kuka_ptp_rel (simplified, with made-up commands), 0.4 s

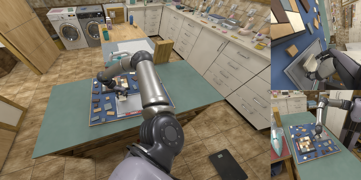R joints 111 51 34 85 113 97 -34, 379 -334 54, -29 29 -91, -70 -72 0, 31, tips 13 9 105, 13 67 106, 5 38 53, -8 36 47. Torso joints 828. Base. Head -57 52. Camera 92 -65 633, 34 -51 -79, -84 -55 0

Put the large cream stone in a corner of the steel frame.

PTP_REL {A1 -1.68, A2 -0.75, A3 0.17, A4 -1.32, A5 0.09, A6 -1.01, A7 -0.44}
GRIP(16.1)
